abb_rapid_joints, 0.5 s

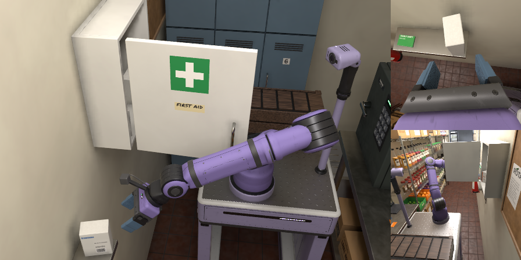R joints 149 -42 92 116 47 22 -2, 686 -455 1246, 19 -71 -67, -97 -26 1, 76. Camera 1405 -177 2168, -78 -9 -62, -12 99 1
MoveAbsJ [148.9,-42.5,92.4,116.3,47.2,21.8,-1.7], vmax, fine, tool0;
g_MoveTo 75.6;

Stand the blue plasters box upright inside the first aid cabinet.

MoveAbsJ [159.3,-41.9,102.5,113.4,49.8,17.2,-4.9], vmax, fine, tool0;
g_MoveTo 72.5;
